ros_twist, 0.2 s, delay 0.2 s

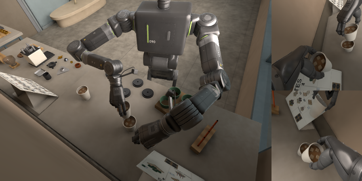R 441 -120 195, 0 0 -100, 93 37 0, 72, tips 15 4 125, 24 92 125, 6 92 126, -10 42 56, -22 41 51. L 604 65 280, 0 0 -100, -38 93 0, 72, tips 15 -5 125, 24 -92 125, 6 -91 125, -10 -42 56, -22 -41 51. Base. Camera 802 119 847, -58 -24 -78, -29 95 -9

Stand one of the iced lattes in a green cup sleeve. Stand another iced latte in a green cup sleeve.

right_twist: {linear: {x: -0.061, y: 0.217, z: 0.002}, angular: {x: 0.00, y: 0.00, z: -0.11}}
right_gripper: {position: 0.057}
right_thumb: {thumb_x: 0.000, thumb_y: 0.000, thumb_z: 0.000}
right_index: {index_x: 0.000, index_y: 0.000, index_z: 0.000}
right_middle: {middle_x: 0.000, middle_y: 0.000, middle_z: 0.000}
right_ring: {ring_x: 0.000, ring_y: 0.000, ring_z: 0.000}
right_little: {little_x: 0.000, little_y: 0.000, little_z: 0.000}
left_twist: {linear: {x: 0.000, y: 0.002, z: 0.004}, angular: {x: 0.00, y: 0.00, z: 0.00}}
left_gripper: {position: 0.057}
left_thumb: {thumb_x: 0.000, thumb_y: 0.000, thumb_z: 0.000}
left_index: {index_x: 0.000, index_y: 0.000, index_z: 0.000}
left_middle: {middle_x: 0.000, middle_y: 0.000, middle_z: 0.000}
left_ring: {ring_x: 0.000, ring_y: 0.000, ring_z: 0.000}
left_little: {little_x: 0.000, little_y: 0.000, little_z: 0.000}
cmd_vel: {linear: {x: 0.000, y: 0.000}, angular: {z: 0.00}}
